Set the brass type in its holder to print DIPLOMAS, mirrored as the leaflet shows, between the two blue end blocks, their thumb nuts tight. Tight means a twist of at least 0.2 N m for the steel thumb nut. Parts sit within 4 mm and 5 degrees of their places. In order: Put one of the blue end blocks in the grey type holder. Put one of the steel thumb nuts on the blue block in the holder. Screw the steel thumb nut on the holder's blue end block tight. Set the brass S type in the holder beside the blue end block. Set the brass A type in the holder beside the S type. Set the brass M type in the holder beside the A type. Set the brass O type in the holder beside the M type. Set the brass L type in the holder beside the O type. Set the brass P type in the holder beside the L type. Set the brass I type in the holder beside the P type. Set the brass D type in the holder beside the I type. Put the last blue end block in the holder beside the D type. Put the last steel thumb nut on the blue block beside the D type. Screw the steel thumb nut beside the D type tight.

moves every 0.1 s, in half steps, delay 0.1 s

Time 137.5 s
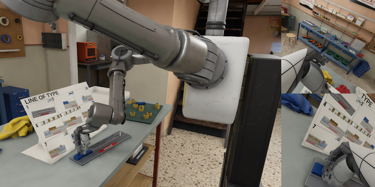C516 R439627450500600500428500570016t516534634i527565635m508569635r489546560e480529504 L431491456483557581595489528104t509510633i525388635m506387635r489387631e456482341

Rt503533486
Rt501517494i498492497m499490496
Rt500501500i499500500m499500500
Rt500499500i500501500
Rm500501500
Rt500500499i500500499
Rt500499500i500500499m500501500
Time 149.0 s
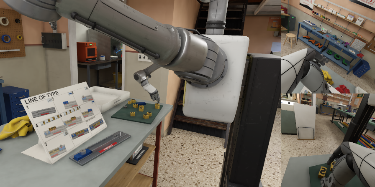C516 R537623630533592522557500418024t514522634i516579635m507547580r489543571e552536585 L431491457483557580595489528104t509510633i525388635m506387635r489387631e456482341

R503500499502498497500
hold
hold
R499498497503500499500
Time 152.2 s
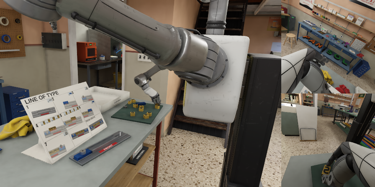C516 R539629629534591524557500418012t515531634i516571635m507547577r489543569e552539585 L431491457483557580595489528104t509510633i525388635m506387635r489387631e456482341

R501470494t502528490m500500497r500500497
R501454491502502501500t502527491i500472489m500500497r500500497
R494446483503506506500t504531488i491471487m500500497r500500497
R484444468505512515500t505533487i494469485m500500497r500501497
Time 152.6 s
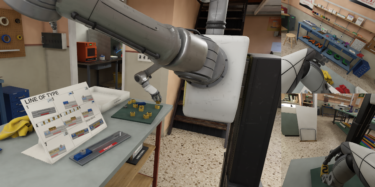C516 R538621628533591525556502417012t515530634i518570635m507547573r489543565e556530587 L431491457483557581595489528104t509510633i525388635m506387635r489387631e456482341

R473454443509522524500t505530488i503471488m500500497r500501497
R460466422512532535500t504526491i502476491m500500497
R452476403511540541500t504522493i498478492m500501497r500501498
R446480393509544544500t505524492i495475490
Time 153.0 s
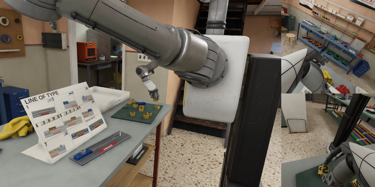C516 R530614613517594528536520409012t515531634i519570636m507547569r489545562e572517590 L431490457483557581595489528104t509510633i525388635m506387635r489387631e456482341

R444484389504546546500t505523493i501477492m500501499r500501499
R440486387501548547500t505520494i502481494m500501499r500502499e559464494
R439488386496550546500t505517495i502484495e548468493
R438488383493550544500t505515496i502486496e541480493
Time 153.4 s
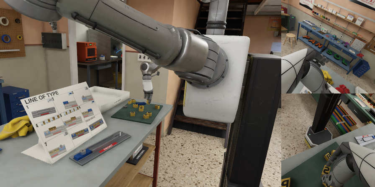C516 R517612590497596528495528404013t515530634i516571635m507548568r489547560e585508589 L431491457483557581595489528104t509510633i525388635m506387635r489387631e456482341

R439490382489550542500t505514496i502487496
R439492382486552540500t504513497
R439494382483552538500t504514496i502485495
R439494382479550536500t505517495i503482494
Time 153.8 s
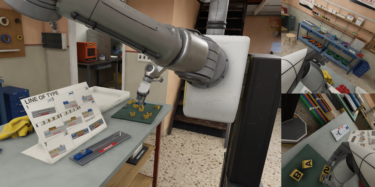C516 R503610566480595525455514412013t515530634i516571635m507549567r489547560e589508588 L431490457483557581595489528104t509510633i525388635m506387635r489387631e456482341

R437496381477550533500t505519494i503481494
R434496379471550530500t505522493i504478493
R433496376469550526500t505523492i504477492
R436498375469550522500t505523493
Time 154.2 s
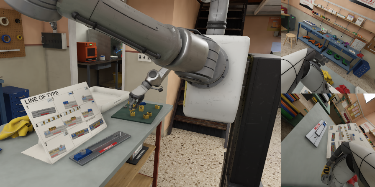C516 R489610541469594515426486434013t515531634i517571635m507549567r489547560e577512590 L431491457483557580595489528104t509510633i525388635m506387635r489387631e456482341

R438500379469552517500
R442502381467550513500
R442502381465550510500e388604475
R439506382462550506500t505521494i503478493e381610459
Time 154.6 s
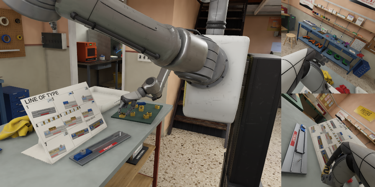C516 R476610516465594504410468471013t515531634i517571635m507549567r489547560e555528587 L431491457483557580595489528104t509510633i525388635m506387635r489387631e456482341

R437506381461550503500e381614443
R437508381462550499500t505521494i503480493e386612430
R439508382460550493500t505520494i503481494e392606415
R439510382460548489500t504519494i503482494e399598403
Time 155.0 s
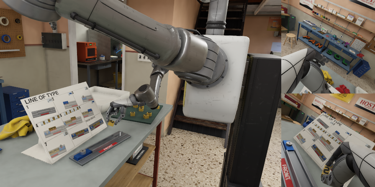C516 R463612491467594489406468514013t515530634i516571635m507549567r489547560e532550573 L431491457483557580595489528104t509510633i525388635m506387635r489387631e456482341

R441510385460546486500t505518495e410588395
R444512389460546482500t504518495e423578393
R452514403465540480500t504518495e438564402
R462518423472532484500e456548417
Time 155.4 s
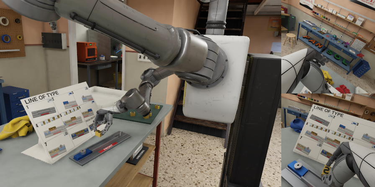C516 R451615468473592472414490549013t515530634i516571635m507549567r489547560e516566553 L431491457483557581595489528104t509510633i525388635m506387635r489387631e456482341

R474518448481522489500
R488512472490512494500
R497508489
hold
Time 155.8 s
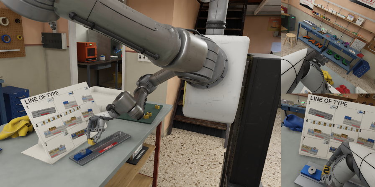C516 R447618460476591466419500559013t515530634i516571635m507549567r489547560e513571544 L431491456483557581595489528104t509510633i525388635m506387635r489387631e456482341

R503500499500500500500
hold
hold
hold
R503498502
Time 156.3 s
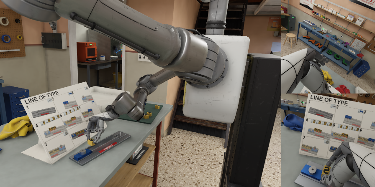C516 R447618460476591466419500559013t515530634i516571635m507549567r489547560e513572544 L431491456483557581595489528104t509510633i525388635m506387635r489387631e456482341

R504498505
hold
R503498502
hold
